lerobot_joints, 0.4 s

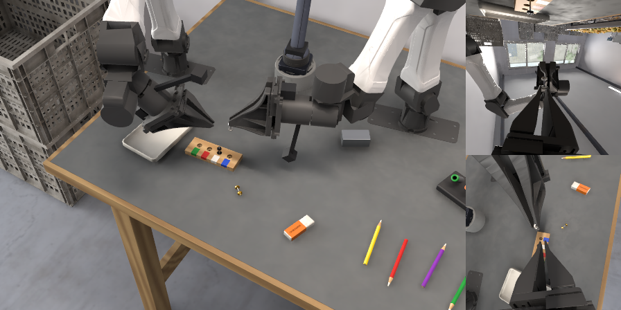R joints 15 16 96 72 52 90, 342 -80 143, -21 58 -79, 96 26 -6, 6. L joints 38 4 151 -67 51 -7, 319 -33 137, 23 -97 3, 96 23 14, 9. Camera 1032 262 902, -61 -26 -75, -36 93 -3
{"right_j1.pos": 14.9, "right_j2.pos": 15.8, "right_j3.pos": 96.1, "right_j4.pos": 71.9, "right_j5.pos": 51.9, "right_j6.pos": 89.8, "right_grip.pos": 8, "left_j1.pos": 38.1, "left_j2.pos": 4.1, "left_j3.pos": 150.6, "left_j4.pos": -66.8, "left_j5.pos": 51.4, "left_j6.pos": -6.8, "left_grip.pos": 12}

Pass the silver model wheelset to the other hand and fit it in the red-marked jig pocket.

{"right_j1.pos": 16.7, "right_j2.pos": 14.0, "right_j3.pos": 103.4, "right_j4.pos": 64.3, "right_j5.pos": 48.8, "right_j6.pos": 93.0, "right_grip.pos": 8, "left_j1.pos": 38.1, "left_j2.pos": 4.1, "left_j3.pos": 150.6, "left_j4.pos": -66.8, "left_j5.pos": 51.4, "left_j6.pos": -6.8, "left_grip.pos": 7}
